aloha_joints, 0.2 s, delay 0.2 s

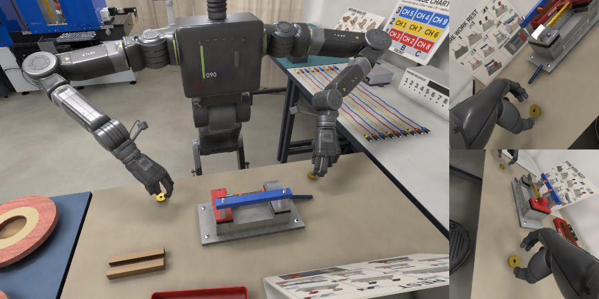R joints 80 80 -107 122 84 -33 -16, 342 -258 54, 0 0 -100, 57 82 0, 44, tips 15 17 125, 23 76 125, 6 77 125, -10 40 66, -22 39 59. L joints 67 80 -96 134 34 -49 60, 343 266 55, -1 0 -100, -97 26 1, 44, tips 15 -17 125, 24 -76 126, 6 -76 126, -10 -40 66, -21 -39 59. Torso joints 380. Base. Camera 895 -127 638, -77 11 -63, 17 98 -3
[1.169, 1.393, -1.679, 2.340, 0.585, -0.853, 1.046, 0.46, 0.015, -0.017, 0.125, 0.024, -0.076, 0.126, 0.006, -0.076, 0.126, -0.010, -0.040, 0.066, -0.021, -0.039, 0.059, 1.400, 1.388, -1.859, 2.137, 1.462, -0.574, -0.274, 0.46, 0.015, 0.017, 0.125, 0.023, 0.076, 0.125, 0.006, 0.077, 0.125, -0.010, 0.040, 0.066, -0.022, 0.039, 0.059, 0.380, 0.000, 0.000, 0.000]

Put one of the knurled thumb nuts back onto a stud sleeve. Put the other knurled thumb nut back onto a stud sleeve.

[1.103, 1.357, -1.697, 2.302, 0.480, -0.825, 1.108, 0.44, 0.014, -0.018, 0.125, 0.024, -0.075, 0.126, 0.006, -0.075, 0.126, -0.010, -0.040, 0.066, -0.021, -0.040, 0.059, 1.347, 1.365, -1.881, 2.102, 1.424, -0.511, -0.279, 0.44, 0.015, 0.018, 0.125, 0.023, 0.076, 0.125, 0.006, 0.076, 0.125, -0.010, 0.040, 0.065, -0.021, 0.039, 0.060, 0.380, 0.000, 0.000, 0.000]
